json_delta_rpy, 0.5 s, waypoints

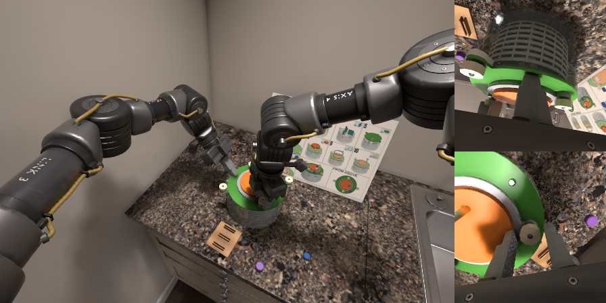R 501 -45 140, 0 0 -100, -87 -49 0, 36. L 606 53 124, -25 -60 -76, 92 -39 0, 0. Base. Camera 131 11 674, 72 9 -69, 13 -99 0

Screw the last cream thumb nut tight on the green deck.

{"right": {"position": {"x": 0.7, "y": 0.5, "z": -0.3}, "rotation": {"roll": 0.0, "pitch": 0.1, "yaw": 64.7}}, "left": {"position": {"x": 0.0, "y": -0.4, "z": -2.0}, "rotation": {"roll": 0.1, "pitch": 0.0, "yaw": 0.0}}}
